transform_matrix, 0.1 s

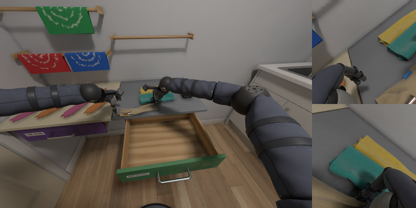R 683 4 820, -2 9 -100, 97 23 0, 0, tips 14 35 125, 25 50 126, 6 48 126, -10 43 58, -22 41 52. L 602 226 870, 18 -6 -98, -98 -6 -17, 83, tips 15 3 125, 23 -94 126, 6 -96 126, -10 -40 66, -21 -39 60. Base. Head 0 39. Camera 136 0 1255, 78 0 -63, 0 -100 0
right matrix: -0.234 0.972 -0.019 0.683 0.968 0.235 0.088 0.004 0.089 0.002 -0.996 0.820; gripper: 0.000; thumb: 0.014 0.035 0.125; index: 0.025 0.050 0.126; middle: 0.006 0.048 0.126; ring: -0.010 0.043 0.058; little: -0.022 0.041 0.052
left matrix: 0.048 -0.983 0.177 0.602 -0.997 -0.059 -0.059 0.226 0.068 -0.173 -0.983 0.870; gripper: 0.083; thumb: 0.015 0.003 0.125; index: 0.023 -0.094 0.126; middle: 0.006 -0.096 0.126; ring: -0.010 -0.040 0.066; little: -0.021 -0.039 0.060
base: 0.000 0.000 0.000
head: -0.001 0.681

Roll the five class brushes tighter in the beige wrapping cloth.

right matrix: -0.234 0.972 -0.018 0.683 0.968 0.235 0.088 0.004 0.090 0.003 -0.996 0.820; thumb: 0.016 0.048 0.122; index: 0.023 0.045 0.124; middle: 0.006 0.044 0.124; ring: -0.010 0.043 0.057; little: -0.021 0.041 0.052
left matrix: 0.084 -0.980 0.178 0.600 -0.995 -0.093 -0.043 0.217 0.059 -0.173 -0.983 0.867; gripper: 0.066; thumb: 0.015 -0.006 0.125; index: 0.023 -0.084 0.126; middle: 0.006 -0.085 0.126
